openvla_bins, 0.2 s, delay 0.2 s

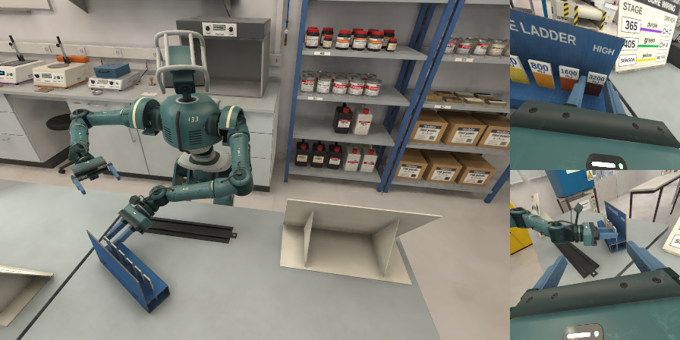R -571 50 937, 69 58 -43, -70 39 -59, 110. L -469 231 828, -59 66 -47, -79 -36 50, 33. Base. Camera 751, 2 -82 -57

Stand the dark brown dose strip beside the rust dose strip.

128 128 128 128 128 128 255 143 104 134 128 128 128 139 128 128 128
